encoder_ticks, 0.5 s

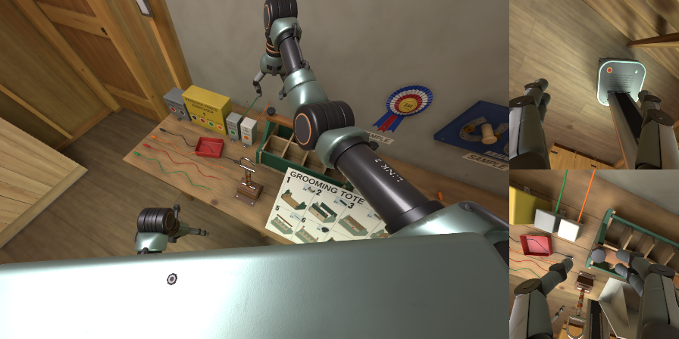R joints 70 -13 41 -5 -108 106, 687 -100 321, 5 1 -100, -9 -100 -2, 62, tips 0 -40 146, 12 39 147, -12 39 147. L joints -31 6 128 5 -96 94, 251 255 29, 0 0 -100, 0 -100 0, 126, tips 0 75 145, 12 -74 147, -12 -74 147. Torso joints 837. Base. Camera 120 -3 742, 50 -3 -87, -6 -100 0
2844,1895,2518,1994,814,3257,62,0,-40,146,12,39,147,-12,39,147,1697,2118,3500,2107,951,3114,126,0,75,145,12,-74,147,-12,-74,147,837,0,0,2048

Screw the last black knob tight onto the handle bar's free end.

2893,1895,2502,2007,828,3260,69,0,-44,146,12,44,147,-12,42,147,1698,2118,3500,2106,950,3114,126,0,75,145,12,-74,147,-12,-74,147,837,0,0,2048
